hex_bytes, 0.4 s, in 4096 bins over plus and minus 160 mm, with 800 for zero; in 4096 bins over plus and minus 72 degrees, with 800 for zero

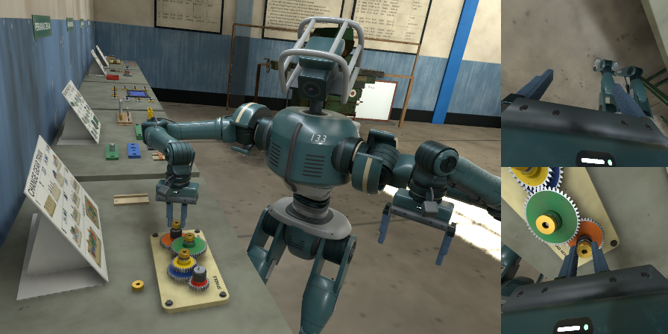R -161 520 906, 0 100 0, -100 0 0, 25. L 391 399 675, 1 100 1, -83 0 56, 110. Base. Camera 607, 3 34 94, 100 -10 0

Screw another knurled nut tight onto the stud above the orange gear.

80A7FE8007FF7F4D7BDCC800800800800800800000800800800
